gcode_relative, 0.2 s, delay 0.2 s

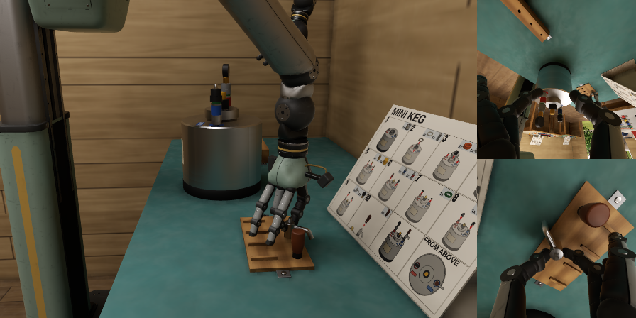R 513 -319 45, -1 1 -100, -76 -65 0, 14, tips 0 -17 144, 23 86 142, 0 15 146, -23 84 142. L 606 253 347, -31 -32 -89, 71 -70 0, 42, tips 0 31 145, 23 -102 129, 0 -29 147, -23 -101 131. Base. Camera 355 -1030 388, 7 96 -28, 100 -7 0

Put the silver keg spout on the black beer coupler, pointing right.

T1 G91 G1 X0.6 Y-0.1 Z10.6 A0.0 B0.0 C0.0 S0.0
T1 M100 (index) 0.0 -3.4 1.4
T1 M100 (ring) 0.0 -0.9 0.5
T2 G91 G1 X0.0 Y0.0 Z0.0 A0.0 B0.0 C0.0 S42.6
